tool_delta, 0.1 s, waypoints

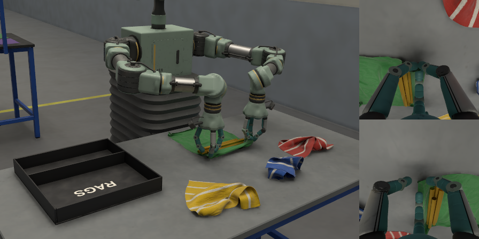R 131 616 1386, 0 100 0, -11 0 99, 35, tips 0 -26 146, 22 13 147, -22 13 146. L 309 616 1523, -1 100 0, 92 1 -40, 1, tips 0 6 147, 5 -8 147, -9 -5 141. Base. Camera 655, 1 34 94, 100 -4 0

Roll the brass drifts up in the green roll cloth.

R498501504500499501499t500500500i500500500m500500500 L500500500499501500523t500474482i470522472m520511486 B500499500
